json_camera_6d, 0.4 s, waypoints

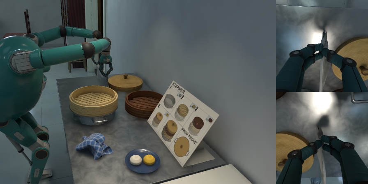R -235 -130 1674, -5 90 43, -94 11 -34, 0, tips 0 -8 145, 12 5 146, -12 7 146. L -345 -245 1923, -6 90 42, 93 -10 35, 0, tips 0 8 144, 12 -5 146, -12 -4 144. Base. Camera 764, 6 -91 -42
{"right": {"position": [-0.235, -0.130, 1.674], "rotation": [0.350, 0.415, -0.840, -0.935, 0.106, -0.337], "gripper": 0.000, "thumb": [0.000, -0.008, 0.145], "index": [0.012, 0.005, 0.146], "middle": [-0.012, 0.007, 0.146]}, "left": {"position": [-0.345, -0.245, 1.923], "rotation": [-0.355, -0.416, 0.837, 0.933, -0.101, 0.345], "gripper": 0.000, "thumb": [0.000, 0.008, 0.144], "index": [0.012, -0.005, 0.146], "middle": [-0.012, -0.004, 0.144]}, "base": [0.000, 0.000, 0.000]}

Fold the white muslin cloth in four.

{"right": {"position": [-0.308, -0.076, 1.667], "rotation": [0.346, 0.410, -0.844, -0.937, 0.099, -0.336], "gripper": 0.000, "thumb": [0.000, 0.017, 0.129], "index": [0.012, -0.014, 0.136], "middle": [-0.012, -0.011, 0.137]}, "left": {"position": [-0.417, -0.191, 1.915], "rotation": [-0.357, -0.416, 0.836, 0.932, -0.100, 0.348], "gripper": 0.000, "thumb": [0.000, -0.016, 0.130], "index": [0.012, 0.013, 0.136], "middle": [-0.012, 0.011, 0.137]}, "base": [0.000, 0.000, 0.000]}
